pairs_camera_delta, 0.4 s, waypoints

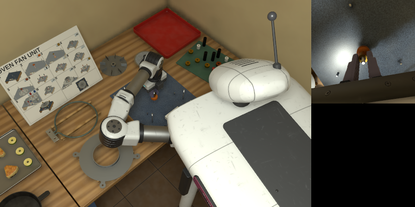R -7 -47 1498, 0 56 83, 75 -55 37, 18. Base. Camera 1311, 0 -56 -83

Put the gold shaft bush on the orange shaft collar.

position x=+0 y=+5 z=+7 rotation rx=+0.1 ry=+0.1 rz=+0.0 grip=-18 | base forward=+0 left=+0 turn_left=+0.0
